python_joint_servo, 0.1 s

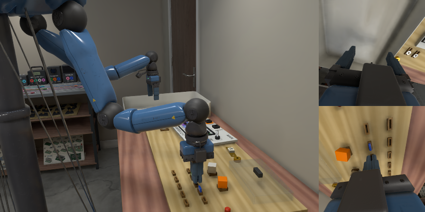R joints 68 16 90 0 -106 53, 251 -636 44, 0 -1 -100, -86 51 0, 4. L joints -20 39 69 0 -108 0, 616 20 134, 0 0 -100, -34 -94 0, 94. Torso joints 738. Base. Camera -293 -1116 497, 62 74 -28, 76 -65 -4
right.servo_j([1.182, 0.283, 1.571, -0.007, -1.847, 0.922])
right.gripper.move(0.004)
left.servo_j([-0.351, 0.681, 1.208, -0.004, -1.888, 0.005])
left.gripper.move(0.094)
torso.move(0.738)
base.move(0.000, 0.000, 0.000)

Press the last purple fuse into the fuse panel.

right.servo_j([1.154, 0.282, 1.652, -0.008, -1.918, 0.949])
right.gripper.move(0.000)
left.servo_j([-0.350, 0.681, 1.207, -0.003, -1.888, 0.005])
